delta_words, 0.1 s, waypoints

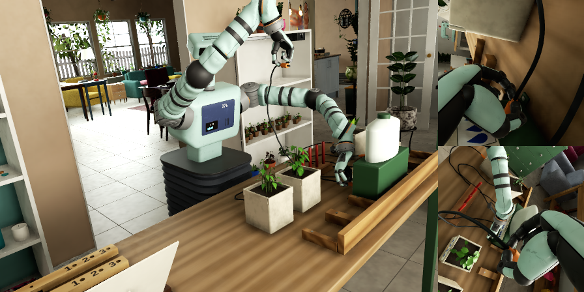R 192 97 1129, -17 96 -21, 87 25 42, 0, tips 15 30 91, 16 45 92, 6 38 54. L 414 524 1122, 35 89 -27, 71 -6 70, 0, tips 18 -31 90, 19 -45 92, 6 -38 53. Base. Camera 564, -3 29 96, 100 9 0

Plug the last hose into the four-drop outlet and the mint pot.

R right 2 down 1 near 1 tipaway 0 open 1t501505498i501495498m500500499 L right 1 down 1 tipaway 0t497503500i496496498m500500505 B500500500
